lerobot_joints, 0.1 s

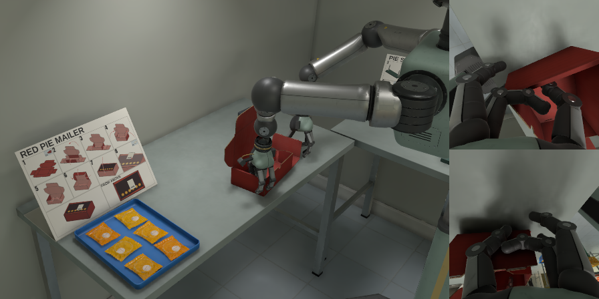R joints 84 35 -119 82 -50 15 -48, 521 -194 26, -14 26 -96, -99 -13 10, 0, tips 0 -31 145, 23 17 146, 0 -22 105, -23 30 146. L joints 88 21 -121 89 -57 -4 -50, 535 117 47, 6 0 -100, 88 -48 5, 0, tips 0 32 146, 23 -38 146, 0 21 91, -23 -33 147. Torso joints 814. Base. Camera -124 1383 1051, 46 -72 -52, -84 -55 2
{"right_j1.pos": 83.8, "right_j2.pos": 35.3, "right_j3.pos": -119.5, "right_j4.pos": 81.7, "right_j5.pos": -50.5, "right_j6.pos": 15.5, "right_j7.pos": -48.1, "right_grip.pos": 0, "right_thumb_x.pos": 0.0, "right_thumb_y.pos": -31.4, "right_thumb_z.pos": 144.7, "right_index_x.pos": 23.0, "right_index_y.pos": 16.9, "right_index_z.pos": 146.3, "right_middle_x.pos": 0.0, "right_middle_y.pos": -21.7, "right_middle_z.pos": 105.1, "right_ring_x.pos": -23.0, "right_ring_y.pos": 30.4, "right_ring_z.pos": 146.5, "left_j1.pos": 88.4, "left_j2.pos": 20.6, "left_j3.pos": -120.5, "left_j4.pos": 88.9, "left_j5.pos": -57.4, "left_j6.pos": -4.2, "left_j7.pos": -50.1, "left_grip.pos": 0, "left_thumb_x.pos": 0.0, "left_thumb_y.pos": 32.5, "left_thumb_z.pos": 145.6, "left_index_x.pos": 23.0, "left_index_y.pos": -38.0, "left_index_z.pos": 146.1, "left_middle_x.pos": 0.0, "left_middle_y.pos": 20.7, "left_middle_z.pos": 90.7, "left_ring_x.pos": -23.0, "left_ring_y.pos": -32.7, "left_ring_z.pos": 147.3, "t1.pos": 814.2, "forward.pos": 0.0, "left.pos": 0.0, "turn_left.pos": 0.0}

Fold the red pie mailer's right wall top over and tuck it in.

{"right_j1.pos": 84.4, "right_j2.pos": 39.0, "right_j3.pos": -118.5, "right_j4.pos": 89.9, "right_j5.pos": -47.7, "right_j6.pos": 5.8, "right_j7.pos": -44.9, "right_grip.pos": 0, "right_thumb_x.pos": 0.0, "right_thumb_y.pos": -31.8, "right_thumb_z.pos": 144.9, "right_index_x.pos": 23.0, "right_index_y.pos": 16.6, "right_index_z.pos": 146.2, "right_middle_x.pos": 0.0, "right_middle_y.pos": -21.6, "right_middle_z.pos": 103.3, "right_ring_x.pos": -23.0, "right_ring_y.pos": 30.2, "right_ring_z.pos": 146.4, "left_j1.pos": 87.4, "left_j2.pos": 19.9, "left_j3.pos": -121.0, "left_j4.pos": 87.4, "left_j5.pos": -56.9, "left_j6.pos": -4.0, "left_j7.pos": -50.6, "left_grip.pos": 0, "left_thumb_x.pos": 0.0, "left_thumb_y.pos": 32.1, "left_thumb_z.pos": 145.4, "left_index_x.pos": 23.0, "left_index_y.pos": -38.1, "left_index_z.pos": 146.1, "left_middle_x.pos": 0.0, "left_middle_y.pos": 18.1, "left_middle_z.pos": 100.6, "left_ring_x.pos": -23.0, "left_ring_y.pos": -31.2, "left_ring_z.pos": 147.1, "t1.pos": 813.5, "forward.pos": 0.0, "left.pos": 0.0, "turn_left.pos": 0.0}
